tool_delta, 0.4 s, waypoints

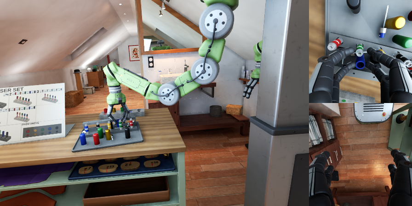R 577 242 957, 0 100 0, -100 0 -3, 126, tips 18 -74 147, 18 74 147, -18 74 147, -18 -74 147. L -207 305 854, 0 100 0, -92 0 -40, 26, tips 18 21 146, 18 -21 146, -18 -18 147, -18 18 148. Base. Camera 369, -2 25 97, 100 7 0

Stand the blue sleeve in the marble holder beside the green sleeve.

R500500500500500500500 L485487439500500497500t500500500i500500501m500507498r500493498 B500500500
